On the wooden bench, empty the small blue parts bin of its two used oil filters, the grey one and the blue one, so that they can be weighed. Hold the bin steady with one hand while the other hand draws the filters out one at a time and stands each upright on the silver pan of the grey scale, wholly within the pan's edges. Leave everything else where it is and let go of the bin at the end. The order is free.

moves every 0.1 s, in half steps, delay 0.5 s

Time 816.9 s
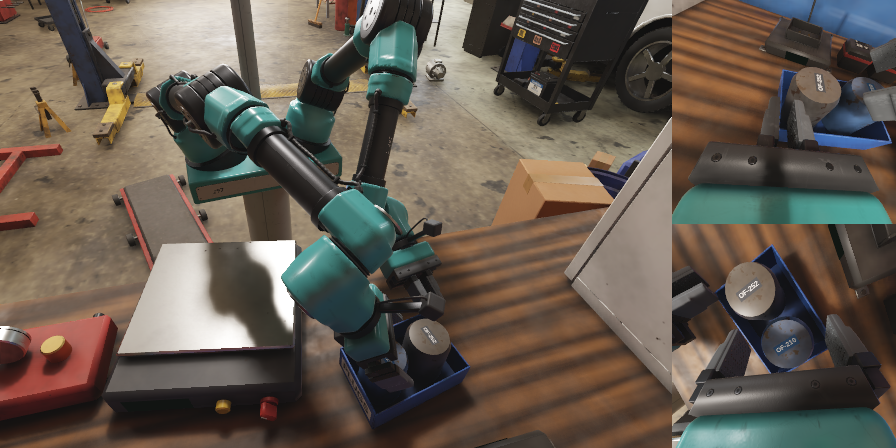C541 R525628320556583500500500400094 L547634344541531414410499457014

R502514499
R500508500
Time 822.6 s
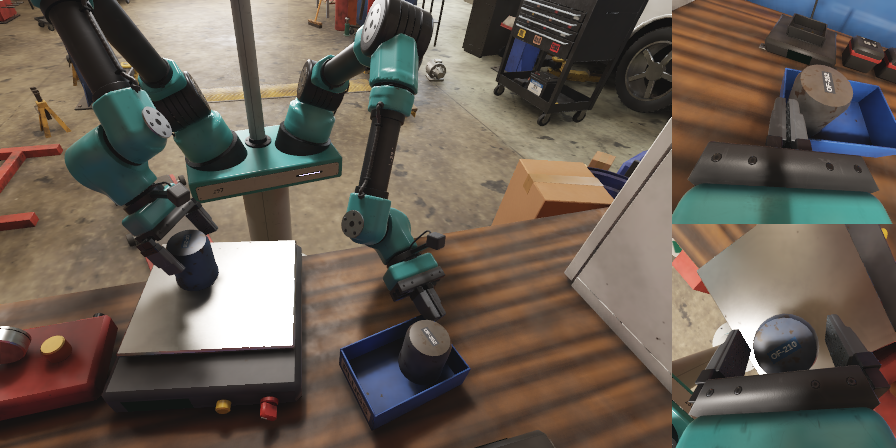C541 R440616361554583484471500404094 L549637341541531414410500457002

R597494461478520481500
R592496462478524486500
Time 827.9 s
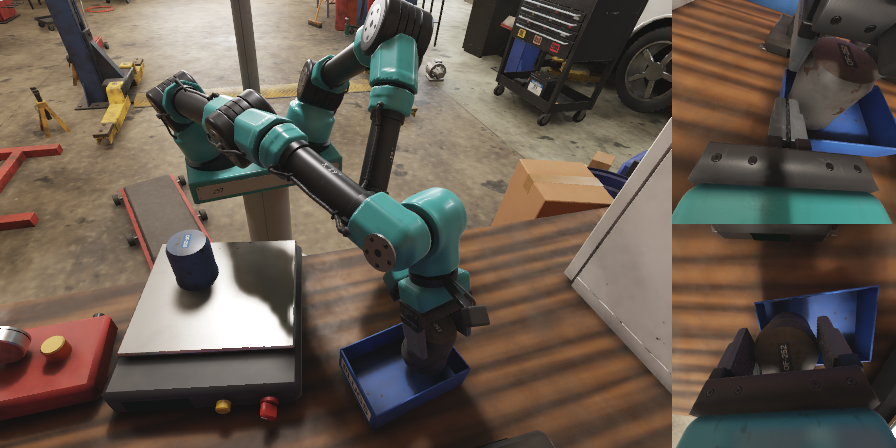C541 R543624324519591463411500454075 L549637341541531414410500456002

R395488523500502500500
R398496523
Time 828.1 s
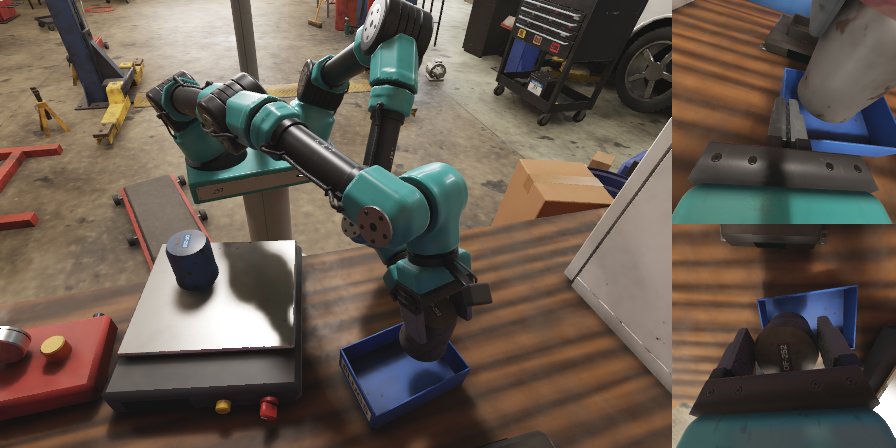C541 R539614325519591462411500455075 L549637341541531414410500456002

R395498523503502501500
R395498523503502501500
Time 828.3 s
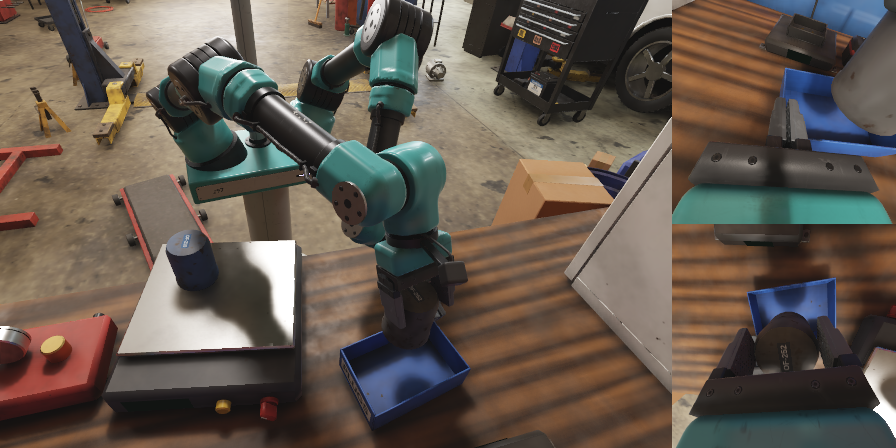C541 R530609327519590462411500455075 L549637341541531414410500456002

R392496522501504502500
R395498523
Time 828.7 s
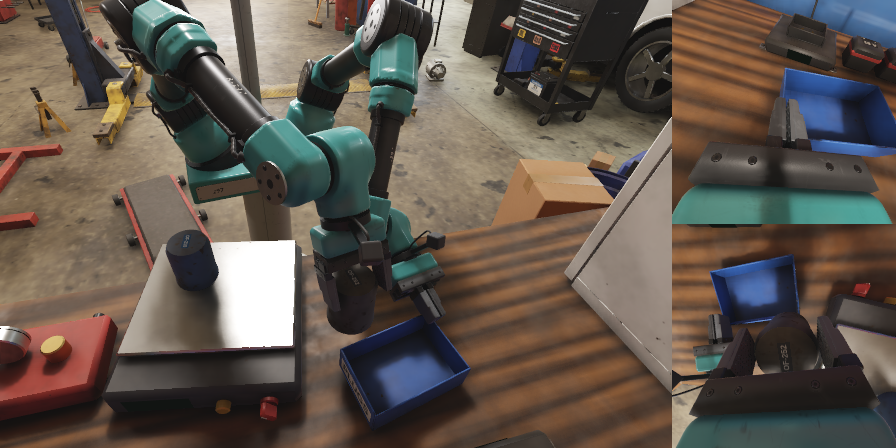C541 R507608332519590461410500456075 L549637341541531414410500456002

R411510519
R426516516
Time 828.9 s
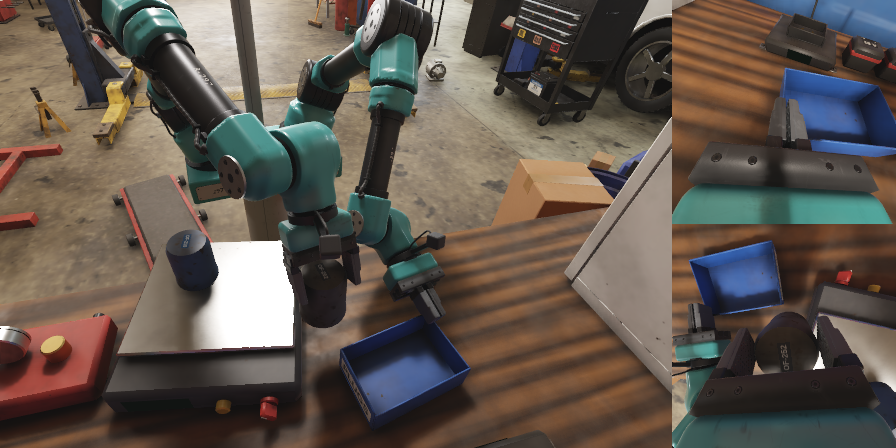C541 R496607334518590462410500457075 L549637341541531414410500456002

R446520513
R464522507
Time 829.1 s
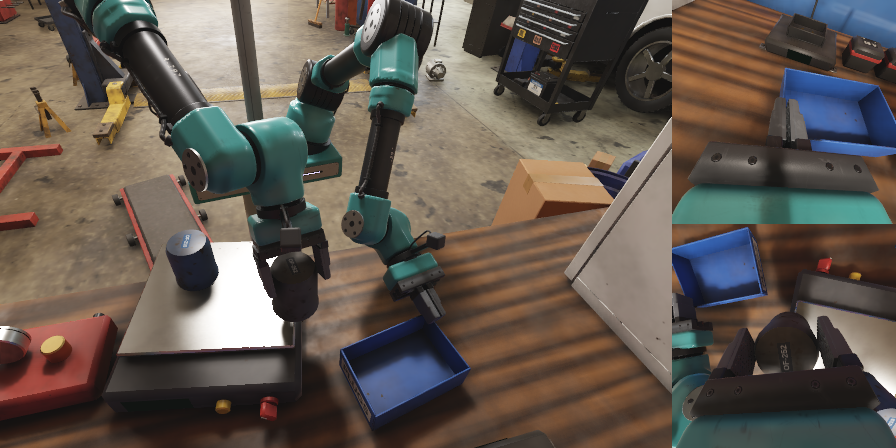C541 R484608337518591461409500458075 L549637341541531414410500456002

R476526504
R489524502
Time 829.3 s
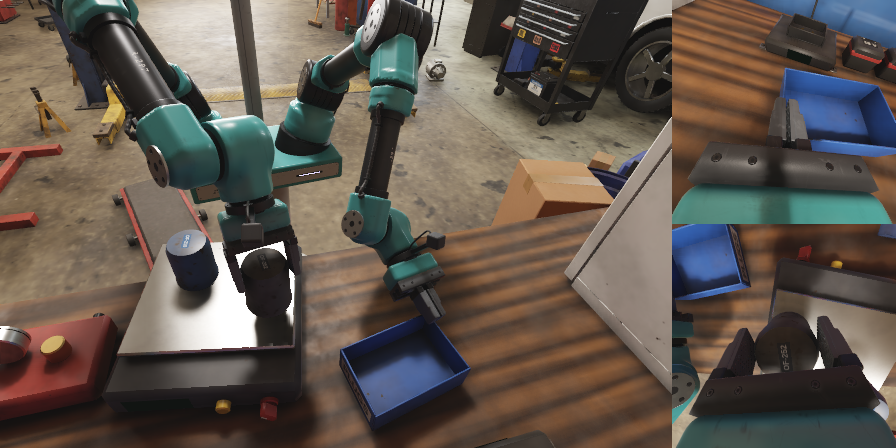C541 R473608339518590461409500459075 L549637341541531414410500456002

R497520502501502502500
R500512500
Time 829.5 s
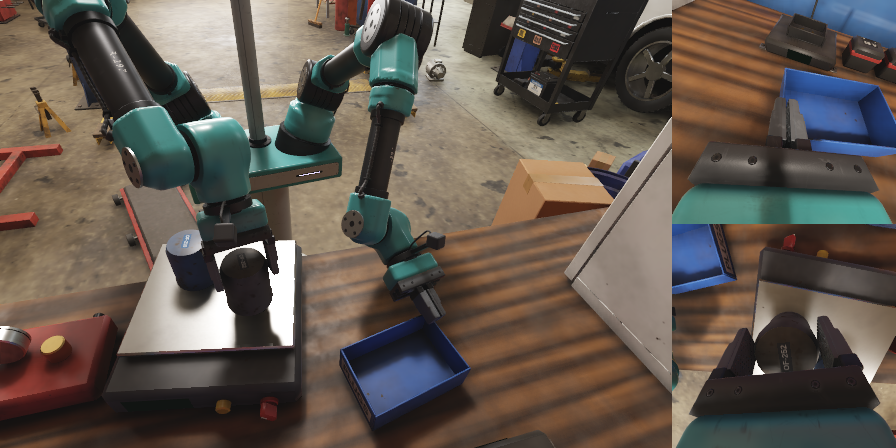C541 R466611341518590461409500459075 L549637341541531414410500456002

hold
hold
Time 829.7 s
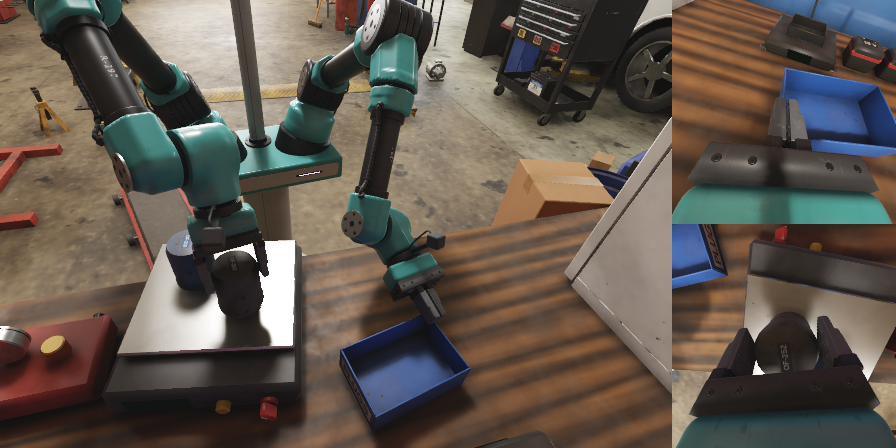C541 R462613342518590461409500459075 L549637341541531414410500456002

R500498500 L500500500
hold
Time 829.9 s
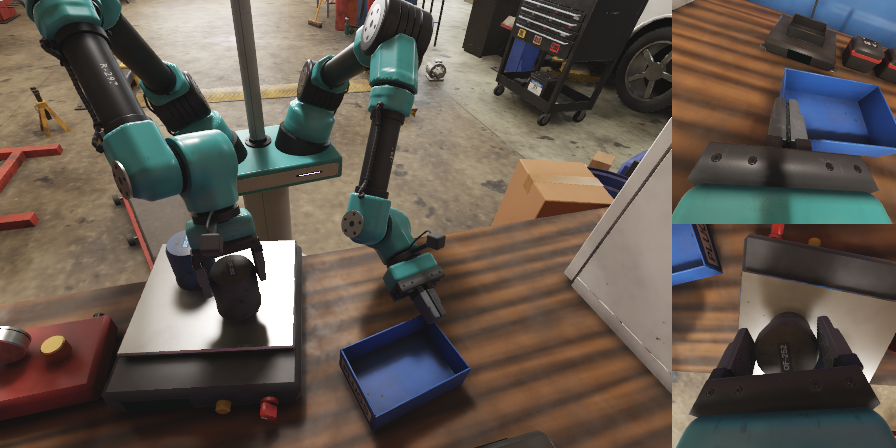C541 R462616342517591461409500459075 L549637341541531414410500456002

hold
hold
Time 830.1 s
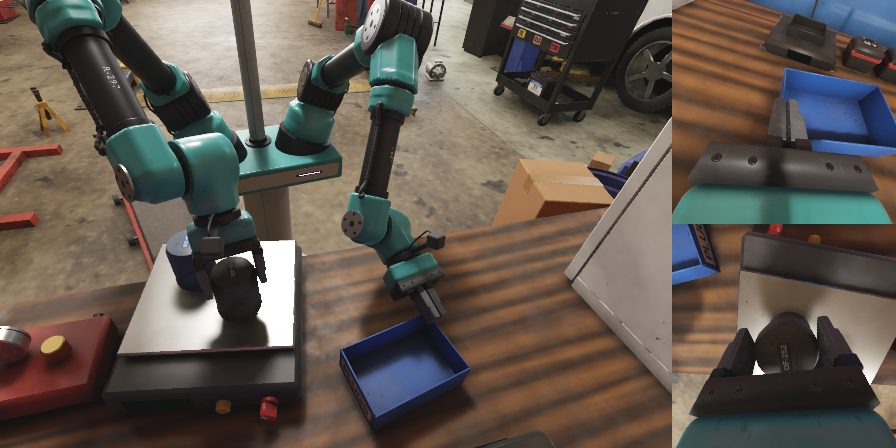C541 R462617342517591462409500459075 L549637341541531414410500456002

R500500500500500500519 L500500500500500500513
hold
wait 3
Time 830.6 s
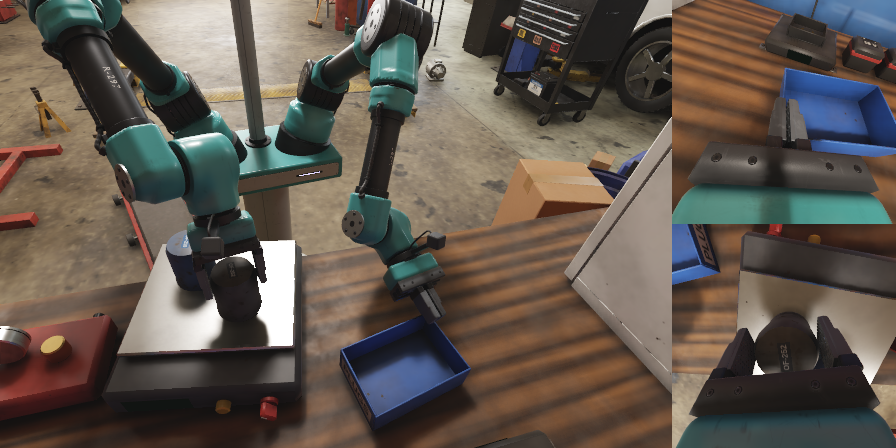C541 R462617342517591462409500459075 L549637341541531414410500456002

hold
R500496500 L498496504
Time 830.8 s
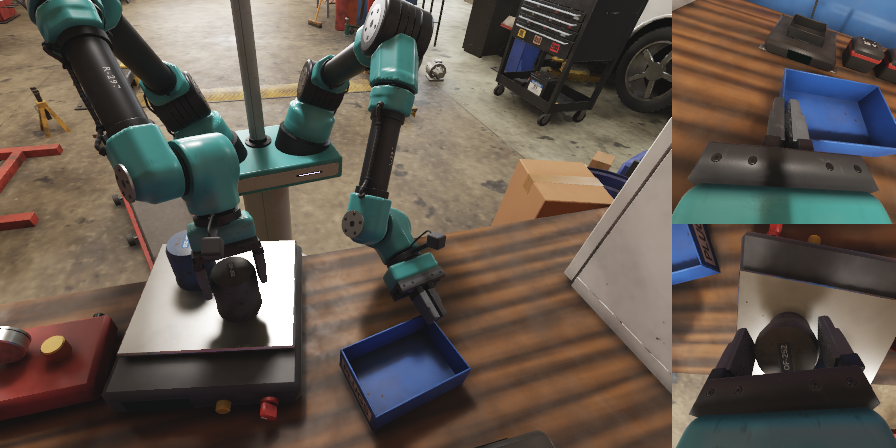C541 R462617342517591461409500459081 L549637341541531414410500456009

R500474500 L489478519
R498450501 L481458537
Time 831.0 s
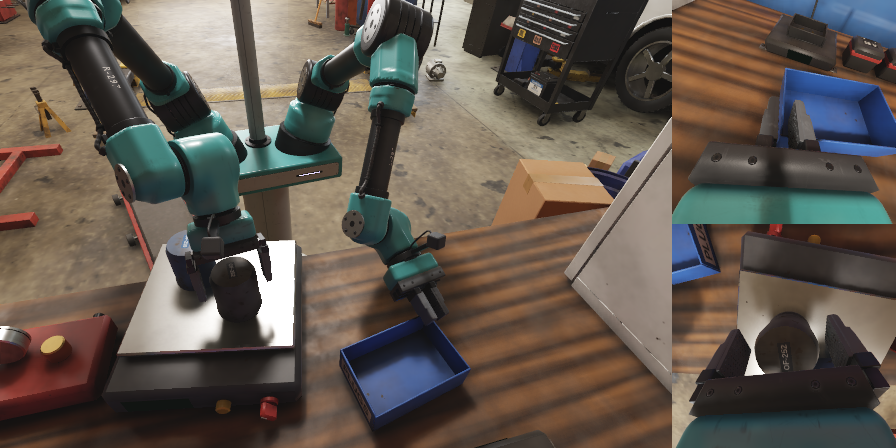C541 R462617342517591461409500459094 L549637341541531414410500456015

R497430509 L477438552
R493426519 L477432559
R487430531 L479430558
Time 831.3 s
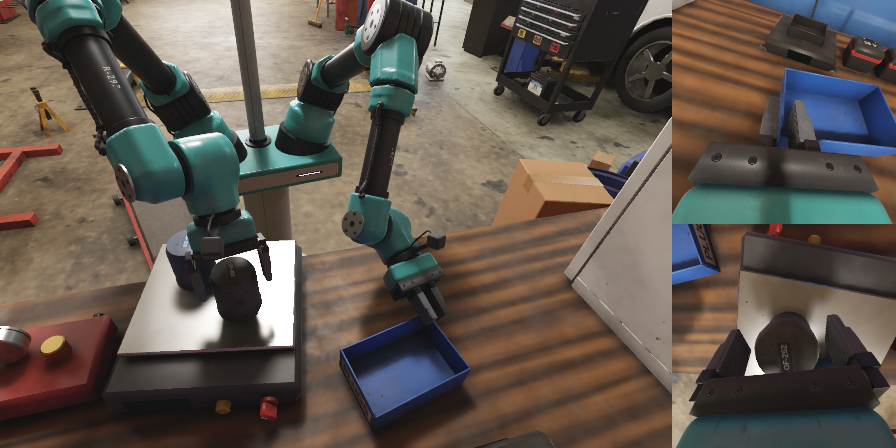C541 R462617342517591462409500459094 L549637341541531414410500456015

R481442539 L484434554500500500540
R480452542 L486440548500500500540
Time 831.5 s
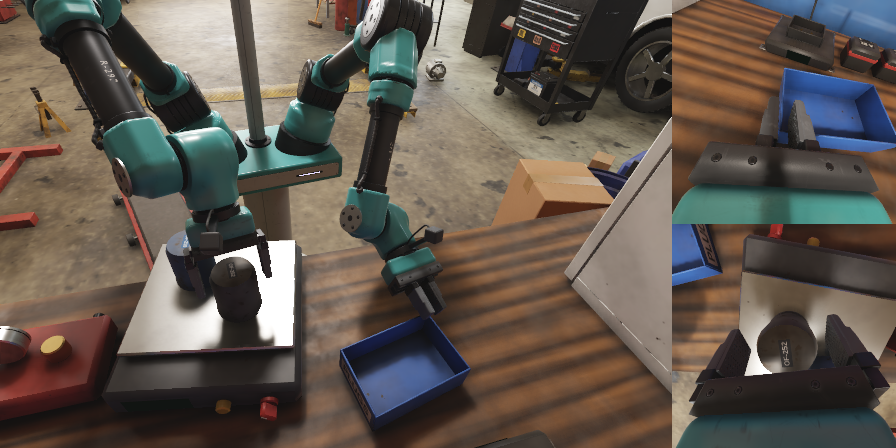C541 R462613342517591462409500459094 L547633344541531414410500457015

R484464537 L490452538501500502540
R492480520 L495474521
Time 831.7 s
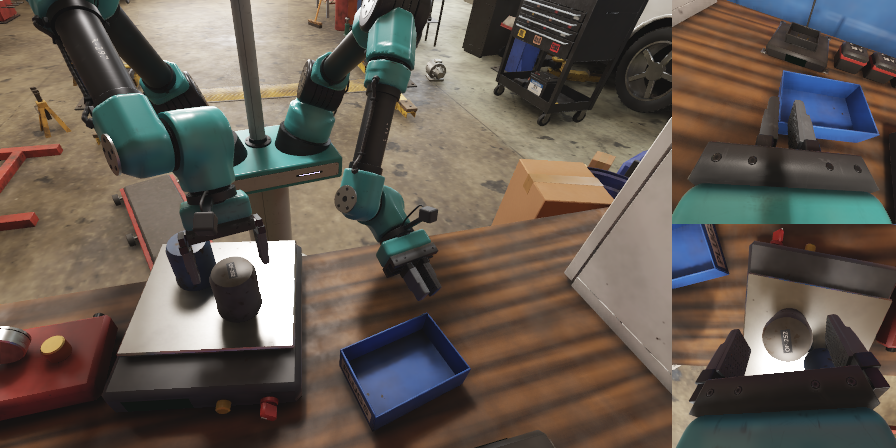C541 R461605343517591461409500459094 L545626350541531414410500456015

R497494507 L499492506500500500500
hold
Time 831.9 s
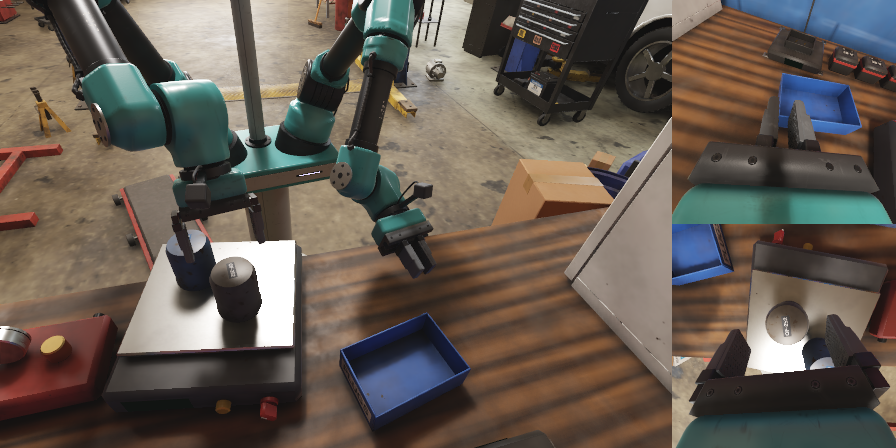C541 R459598347517591461409500459094 L543619357541531414410500457015

hold
L500500500
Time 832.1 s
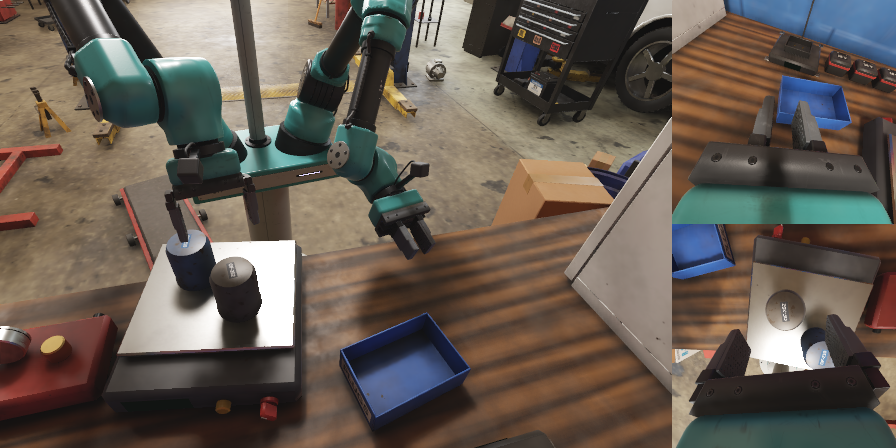C541 R457593351517591461409500459094 L541613362541531414410500457029

hold
hold
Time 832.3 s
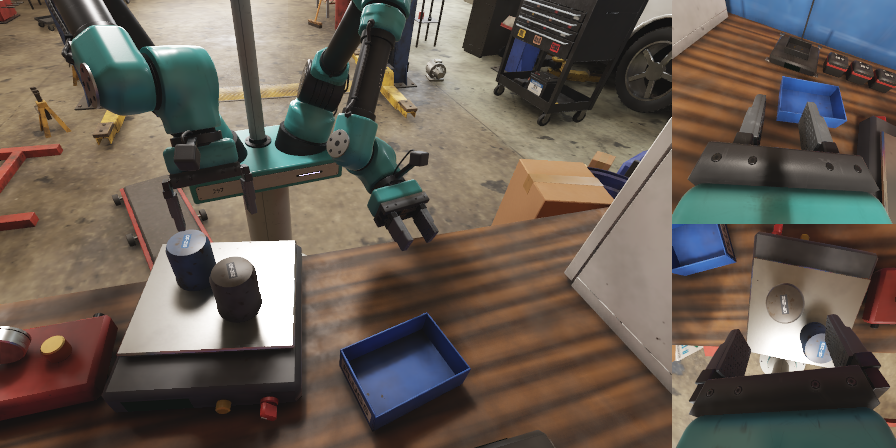C541 R457591353517591461409500459094 L541610363541531414410499457047

hold
hold
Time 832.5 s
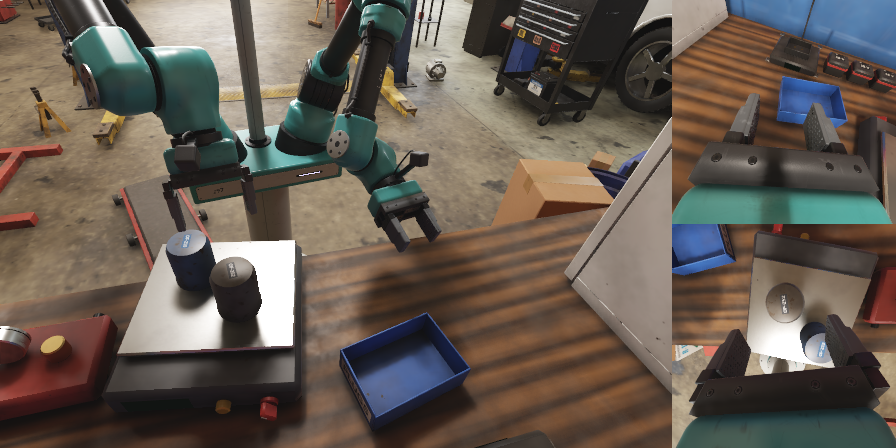C541 R456591353517591461409500459094 L541610363541531414410499457056

hold
hold
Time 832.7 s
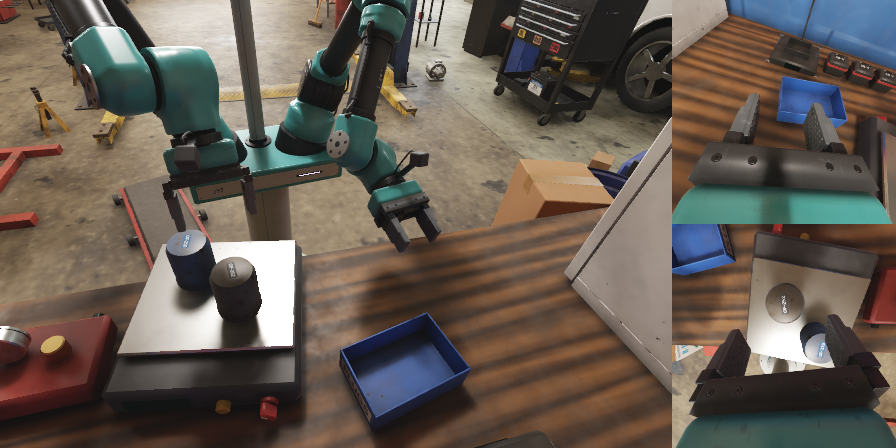C541 R456591353517591462409500459094 L541610363541531414410499457056

hold
hold
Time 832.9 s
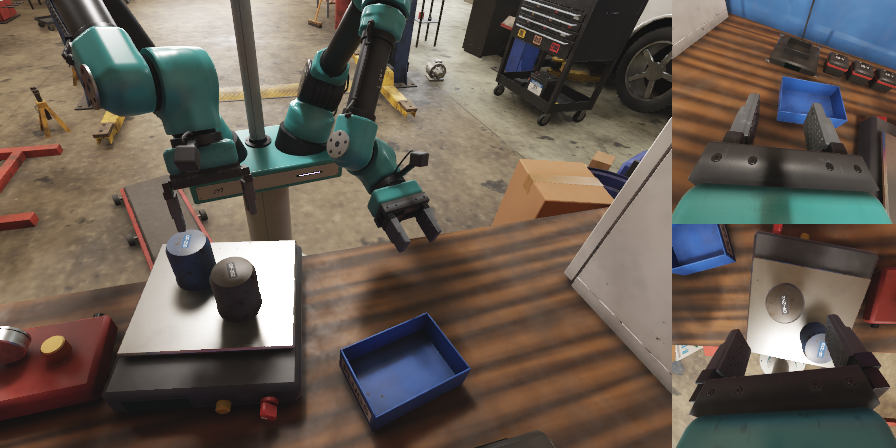C541 R456591353517591462409500459094 L541610363541531414410499457056

hold
hold
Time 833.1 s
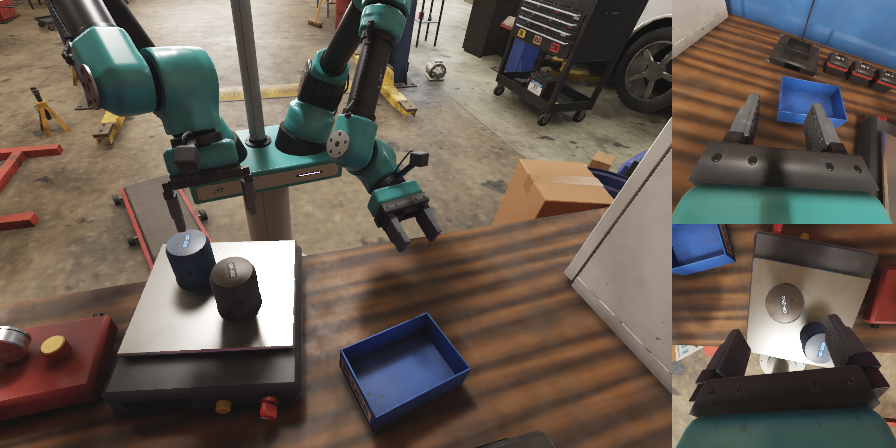C541 R456591353517591462409500459094 L541610363541531414410499457056

done
